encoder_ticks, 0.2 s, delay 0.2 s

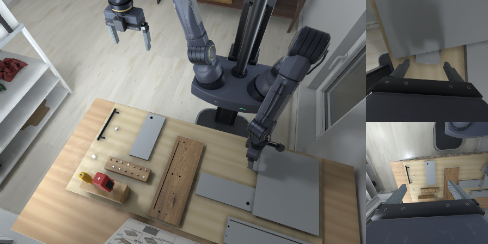R joints 10 0 5 62 -22 115 -15, 335 -391 494, 0 0 -100, 0 100 0, 110. L joints -35 43 -27 112 -25 34 108, 427 161 66, 6 21 -98, 96 -28 0, 90. Torso joints 559. Base. Camera 860 -32 988, -48 -17 -86, -30 95 -2
2160,2046,2103,2752,1798,3354,1878,110,1652,2539,1741,3327,1766,2440,3279,90,559,0,0,2048

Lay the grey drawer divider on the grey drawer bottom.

2159,2047,2103,2752,1797,3354,1878,110,1669,2565,1746,3321,1770,2416,3276,90,559,0,0,2048
